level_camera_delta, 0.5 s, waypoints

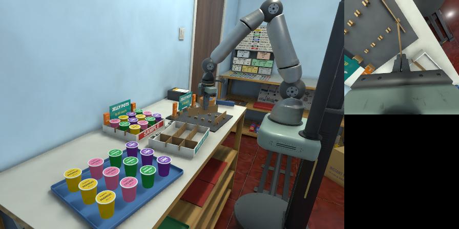R 194 379 1133, 0 100 1, 40 1 -92, 2. Base. Camera 1262, 1 35 94, 100 -4 0

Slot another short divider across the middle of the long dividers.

R417502373499575500498
